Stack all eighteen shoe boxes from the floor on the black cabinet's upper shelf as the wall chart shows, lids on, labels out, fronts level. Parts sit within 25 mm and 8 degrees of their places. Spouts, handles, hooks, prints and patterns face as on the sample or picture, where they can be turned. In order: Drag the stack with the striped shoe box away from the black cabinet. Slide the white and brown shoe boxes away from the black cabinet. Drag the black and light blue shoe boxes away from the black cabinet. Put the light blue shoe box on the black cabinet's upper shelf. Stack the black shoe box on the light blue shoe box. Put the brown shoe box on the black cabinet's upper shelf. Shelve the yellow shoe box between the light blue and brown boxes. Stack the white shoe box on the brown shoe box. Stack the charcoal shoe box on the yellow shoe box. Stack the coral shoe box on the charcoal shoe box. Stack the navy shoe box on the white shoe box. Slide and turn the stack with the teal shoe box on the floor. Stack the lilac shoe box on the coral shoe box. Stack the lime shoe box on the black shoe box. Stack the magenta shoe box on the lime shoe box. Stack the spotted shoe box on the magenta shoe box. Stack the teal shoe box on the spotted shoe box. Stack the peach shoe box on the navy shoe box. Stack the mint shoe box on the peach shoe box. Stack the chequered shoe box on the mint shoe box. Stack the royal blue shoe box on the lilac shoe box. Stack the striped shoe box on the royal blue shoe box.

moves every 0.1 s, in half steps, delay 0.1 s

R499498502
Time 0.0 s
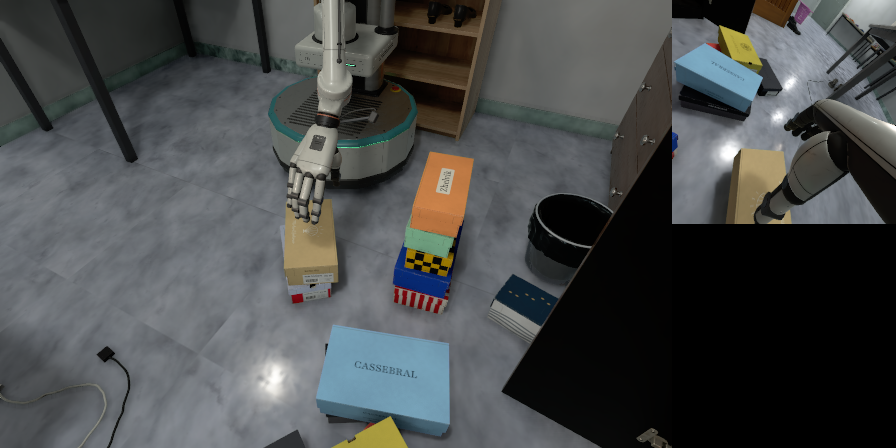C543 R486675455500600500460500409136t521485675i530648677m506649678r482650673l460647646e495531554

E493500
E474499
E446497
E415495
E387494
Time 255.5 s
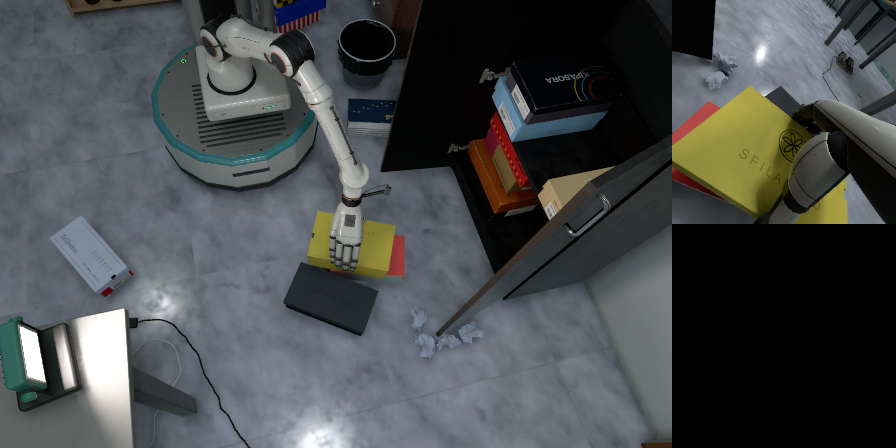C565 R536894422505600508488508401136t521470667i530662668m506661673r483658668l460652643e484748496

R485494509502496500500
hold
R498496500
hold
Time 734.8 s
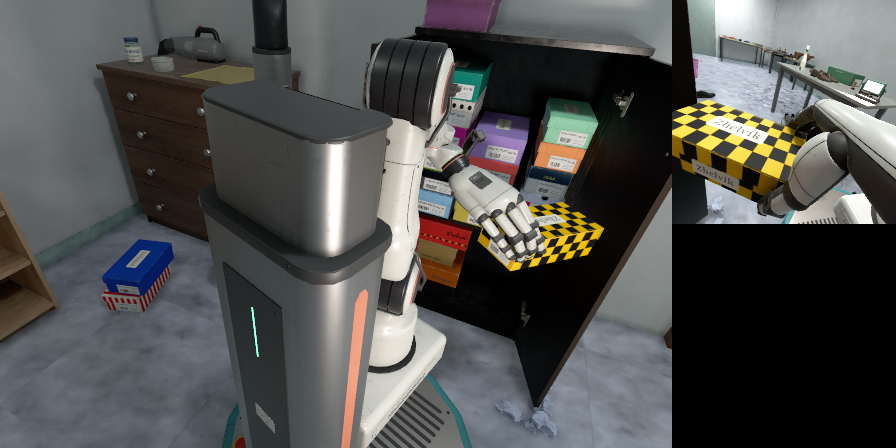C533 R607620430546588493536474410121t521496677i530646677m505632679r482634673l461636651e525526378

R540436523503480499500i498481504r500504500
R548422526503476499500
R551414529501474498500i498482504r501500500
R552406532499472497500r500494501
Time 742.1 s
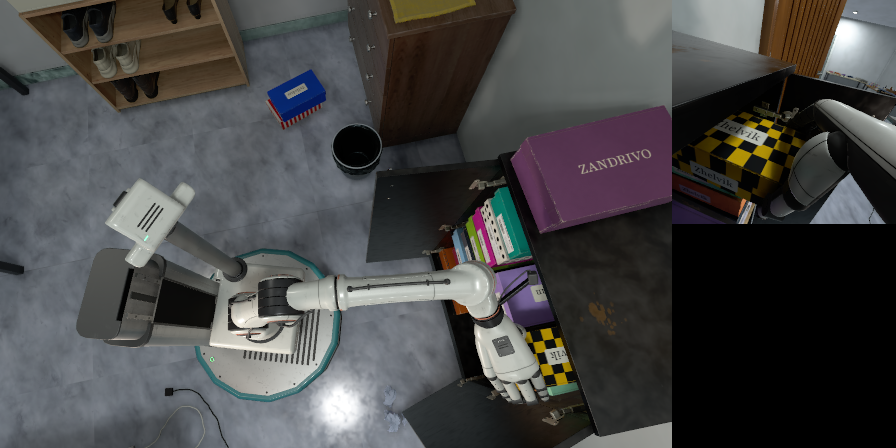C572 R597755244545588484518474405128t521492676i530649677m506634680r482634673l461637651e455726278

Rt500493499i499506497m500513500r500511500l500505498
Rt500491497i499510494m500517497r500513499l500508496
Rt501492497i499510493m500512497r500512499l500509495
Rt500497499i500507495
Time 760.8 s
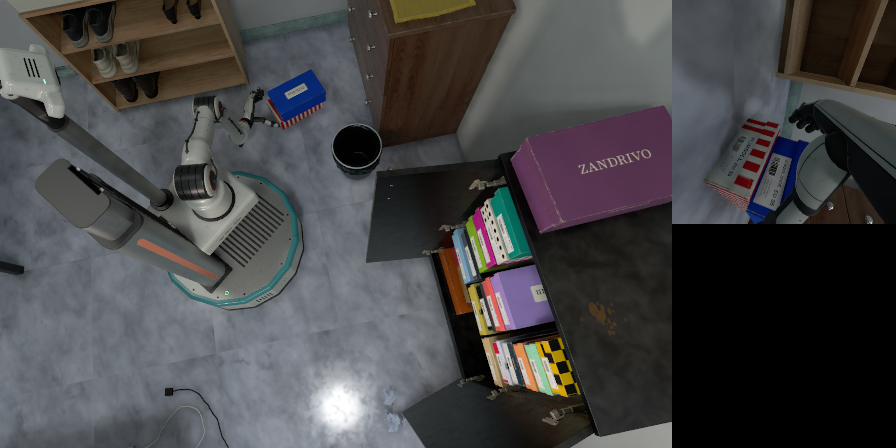C572 R387967553576550542452500588136t521466664i530666665m505667666r482668661l460665633e358831469

hold
R500496500
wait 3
R507504499501498498500
R516510499
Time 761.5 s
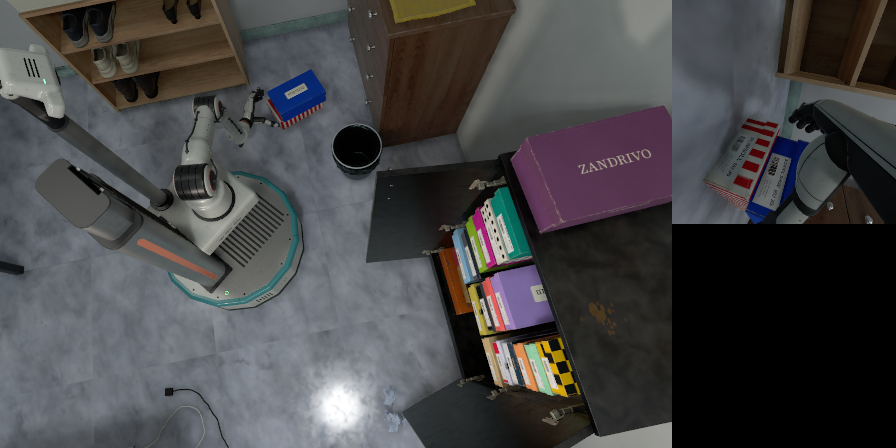C572 R387967553576550542452500587136t521466664i530666665m505667666r482668661l460665633e359831469

R522508504
R527500513502500501500
R529498514
R529498514
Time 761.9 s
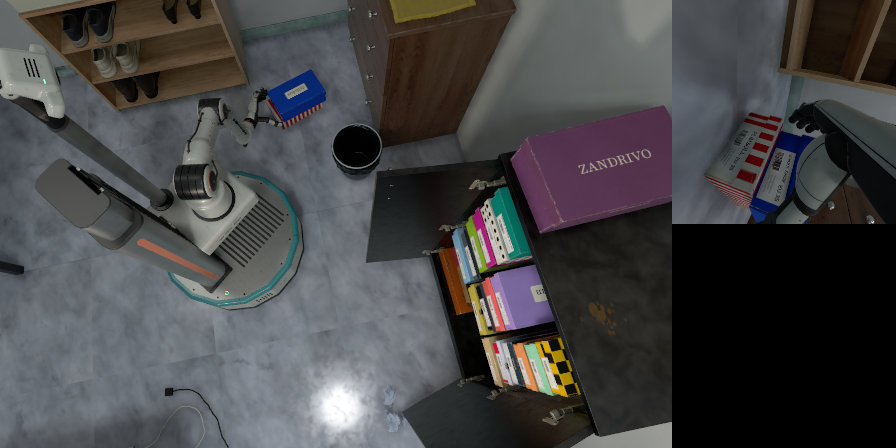C572 R392969555576550542451500587136t521466664i530666665m505667666r482668661l460665633e362834468

R524496514
R521496512
R520496510
R518498509t500503502i500498502m500497502r500497502l500496503
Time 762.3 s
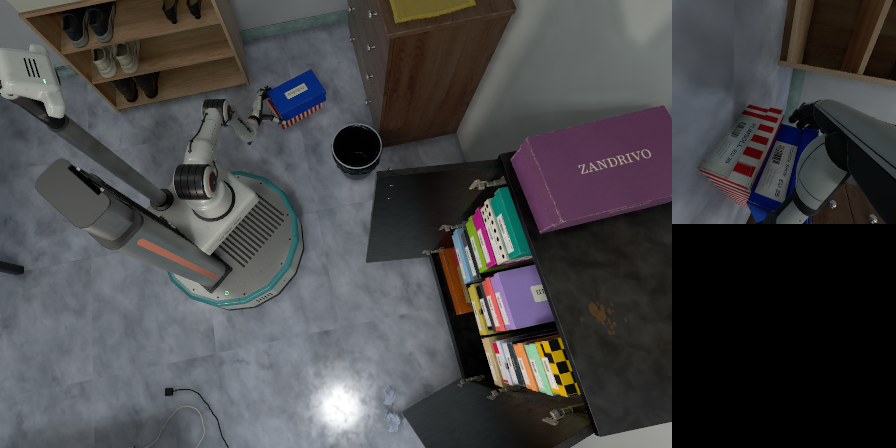C572 R397968558576550542451500587136t521466664i530666665m505667666r482668661l460665633e366835468

R512498508t500505503i500492506m500495504r500495504l500494505
R507498504i500495504m500495504r500495504
R504498500t501499500i500494504m500495504r500495504l500497503
Rt500497498i500496503m500494504r500500499l500496503
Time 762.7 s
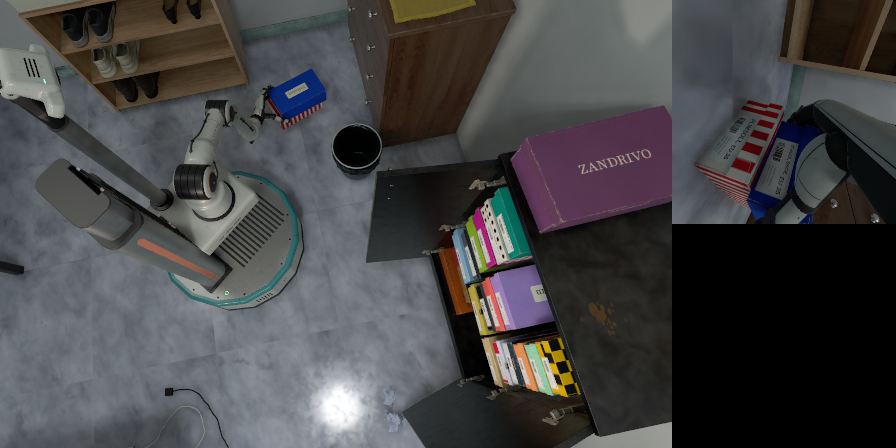C572 R400969559576550543451500587136t521471667i530660670m505662670r482663665l460659637e368835467

R502498501t500510503i500492503m500496501r500497501l500496503
R502498501t501528508i499485505m500492501r500496501
R505498503t501540509i499479505m500489501l500495504
R507498504t502533507i499481505r500496501
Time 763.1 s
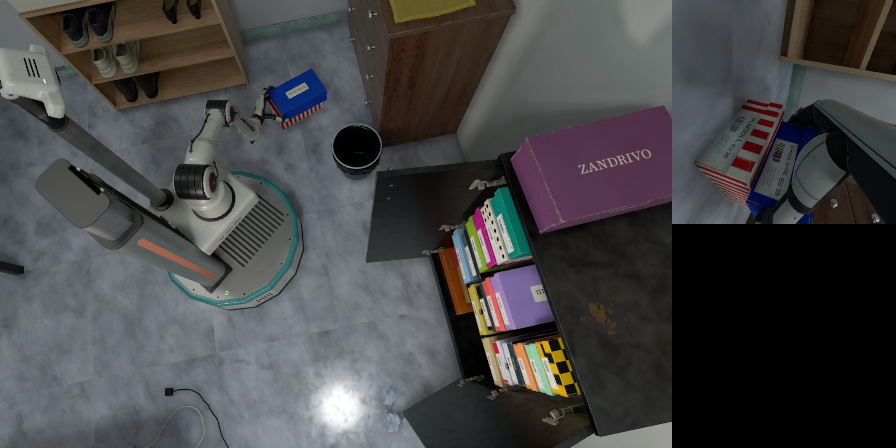C572 R400969559576550542451500587136t521479670i530653673m506654673r482660666l460655641e368836467

R509498504t501529506i499480505l500496503
R511498505t501525505i500482505m500495501
R511498505t501522505i500484505m500496502r500499501
R507500504t500517504i500488504m500497501
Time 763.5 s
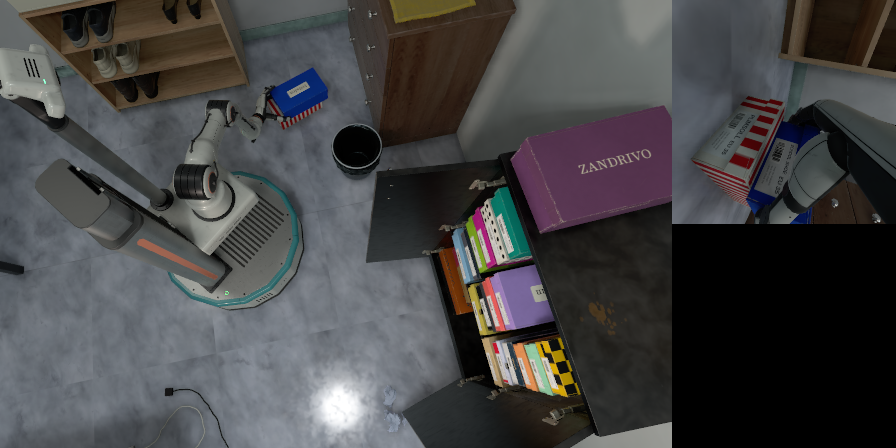C572 R402968560576550542451501587136t521481671i530653673m506652673r482659666l460651644e369836467

R504500502t500512503i499490504m500498501
Rt500507501i499492503m500499500
Rt500503500i499493502m500501500r500499500
Rt500498499i500494502m500502500r501500500
Rt499500499i500490503m500501500r500498501
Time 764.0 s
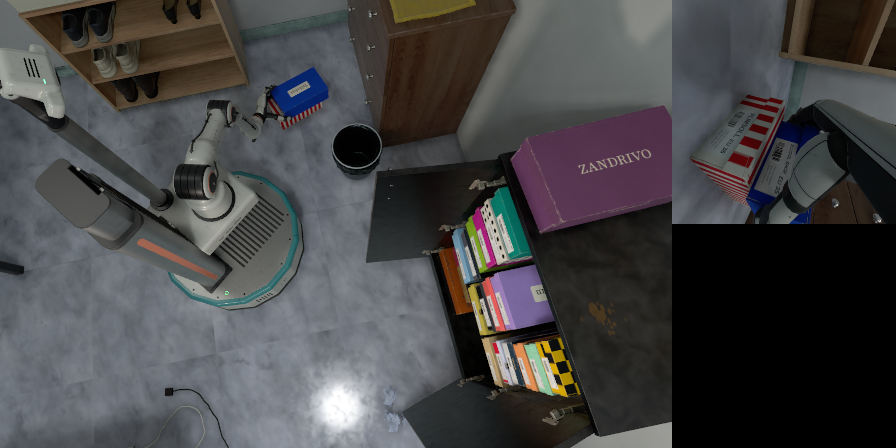C572 R403968561576550542451501587136t521481671i530655673m506653674r482660666l460650644e370836467

Rt500513503i499485505m500497501r500497501
Rt500530506i499478506m500492501r500495502
Rt501531506i499478506m500492501
Rt501532506i499475507m500491502l501498501
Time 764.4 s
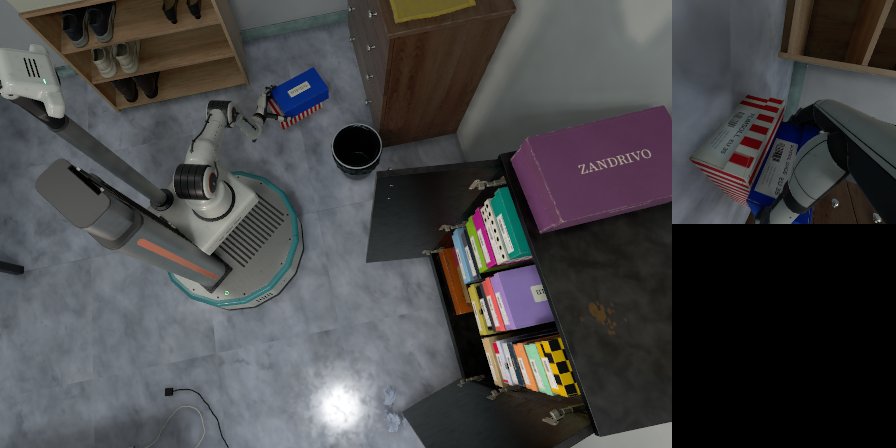C572 R403968561576550542451500587136t520480671i530653674m506652674r482659666l460650644e370836467

Rt501531505i499475506r501495502
hold
hold
R502494501
R502488501
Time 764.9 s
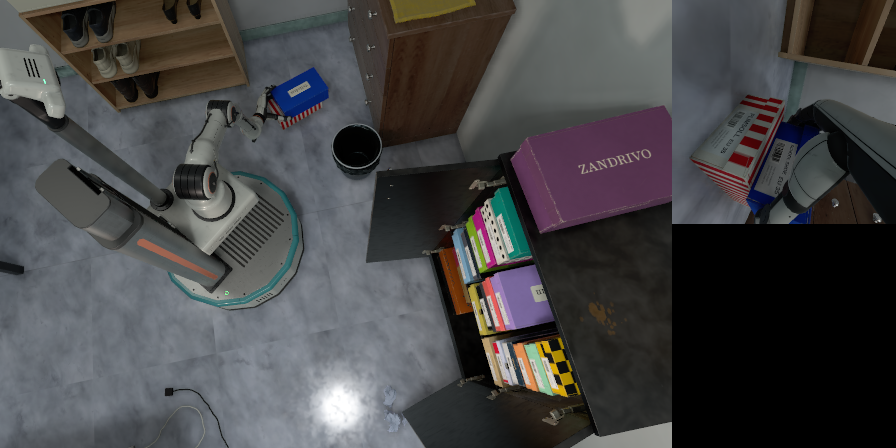C572 R403968561576550542451500587136t521481672i530652674m506651675r482658666l460649645e370836467

R502476501
R501464503
R501450503t496529504i498474507
R500442500
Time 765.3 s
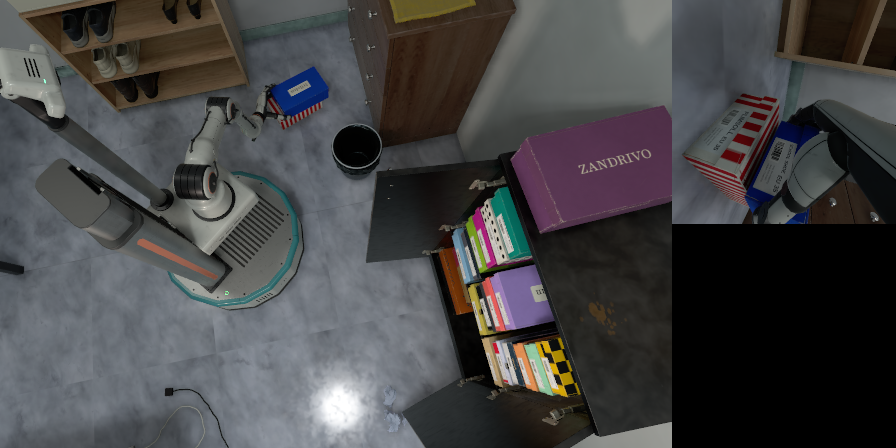C572 R403964561575550543451500587136t524482673i530653674m506652675r482658666l460649645e370831469

R504434493
R508434484501500498500t494528503i499471507m500490501r501495502
R516430472
R524430461499498497500
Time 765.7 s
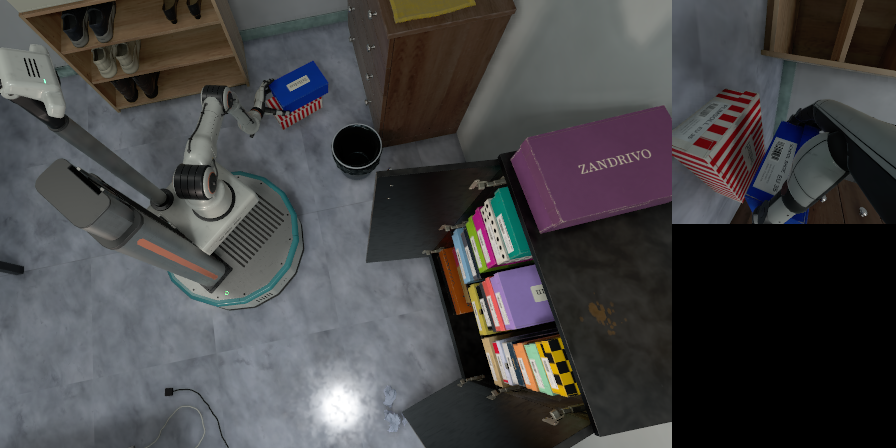C572 R403951559575550543450499587136t524483673i530655673m505653675r482659666l460649645e372816472

R536428451500498496500t492526502r501493503
R547426445502498496500
R554428444502498496500
R559428444502496496500t491525502i499469507m501488502r502491503l501499501
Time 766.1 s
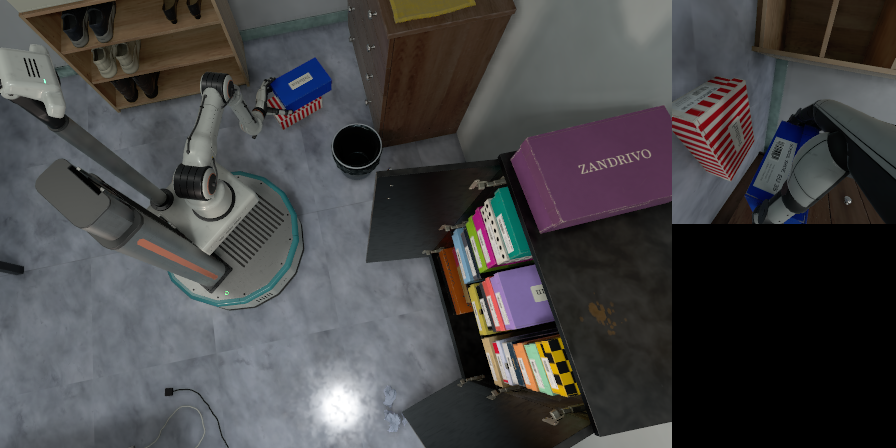C572 R410936549574549546448499585136t524484674i530655673m505653675r482660666l460649645e379799471

R562430443500496496500
R567430442499496497500
R568434440501494498500
R569436438502494496500t491525502l501501499
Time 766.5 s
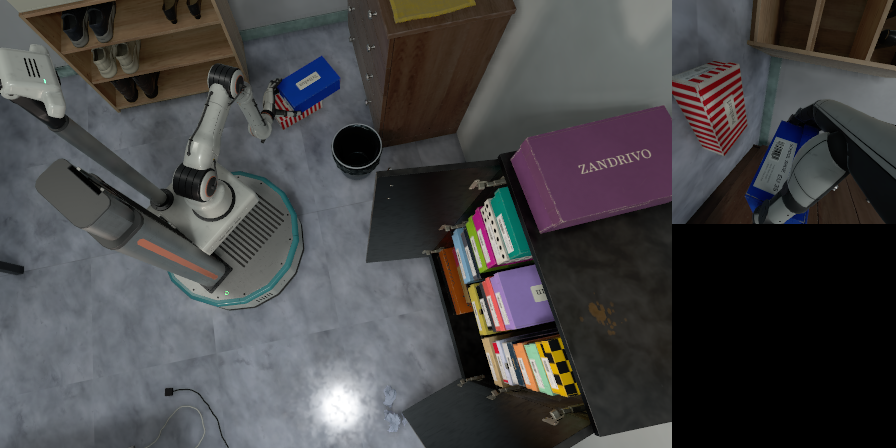C572 R423921536572549549444500583136t523484673i531654673m506653675r483659666l461647646e393783465

R567438433502494496500
R565440432501494498500
R562442428501494498500
R560444425502492496500
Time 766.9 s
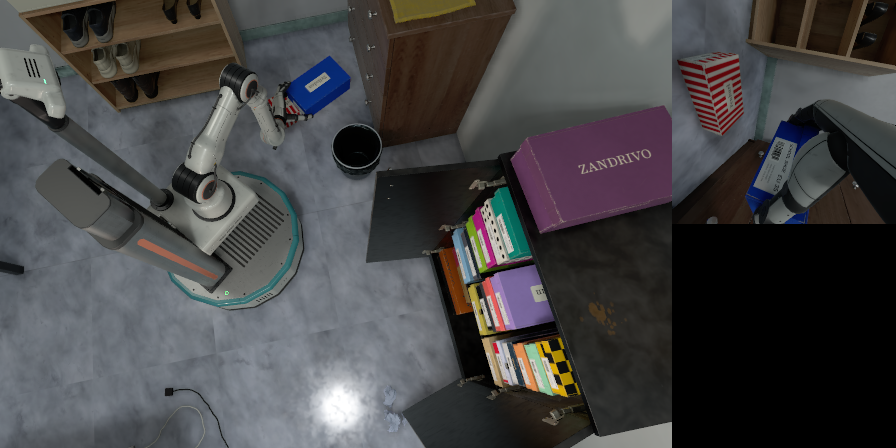C572 R437908522569548554439499579136t523483674i531654673m506653675r483659666l461645647e408770453

R555448420502492496500i498469507m500487501r501491503l501504498
R551448416501492498500
R546448411501492498500
R541450409499492497500
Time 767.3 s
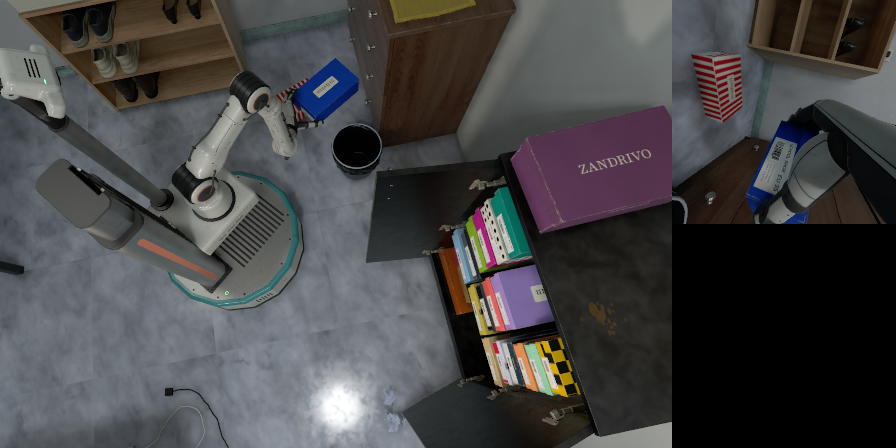C572 R448896506565547560433499574136t523483674i531654673m506653675r483659666l461648645e420760435

R535452406499492497500
R530454403501492498500
R523456400501492498500
R516458401501492498500
